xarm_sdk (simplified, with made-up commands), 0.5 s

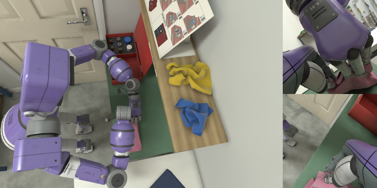R 378 -45 99, 0 -46 -89, -2 89 -46, 0, tips 13 41 124, 22 49 125, 2 50 127, -12 45 121. L 457 -43 99, 1 -47 -88, -2 88 -47, 0, tips 14 -43 124, 22 -52 125, 6 -52 127, -13 -47 122. Base. Camera 364 -247 1113, 15 34 -93, 98 -15 11
right.set_servo_cartesian([377.9, -44.7, 98.8, -152.3, -0.3, -179.0])
right.set_gripper_position(0)
right.move_thumb(13.1, 41.0, 124.4)
right.move_index(21.9, 48.7, 125.2)
right.move_middle(2.0, 49.6, 126.9)
right.move_ring(-12.2, 45.1, 120.6)
left.set_servo_cartesian([456.5, -43.5, 98.5, -152.2, 0.2, -178.9])
left.set_gripper_position(0)
left.move_thumb(13.7, -42.6, 123.8)
left.move_index(21.9, -52.5, 125.1)
left.move_middle(6.1, -52.4, 127.1)
left.move_ring(-12.8, -46.9, 122.0)
base.move(0.0, 0.0, 0.0)

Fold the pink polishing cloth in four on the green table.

right.set_servo_cartesian([380.2, -12.7, 58.1, -152.1, 0.1, -179.0])
right.move_thumb(21.0, 81.4, 101.0)
right.move_index(17.5, 24.8, 112.2)
right.move_middle(5.8, 34.6, 118.5)
right.move_ring(-11.3, 41.6, 118.7)
left.set_servo_cartesian([458.6, -11.1, 58.7, -152.3, 0.3, -178.8])
left.move_thumb(20.9, -80.1, 101.8)
left.move_index(19.0, -30.5, 113.9)
left.move_middle(4.9, -37.7, 118.5)
left.move_ring(-12.7, -46.7, 122.0)
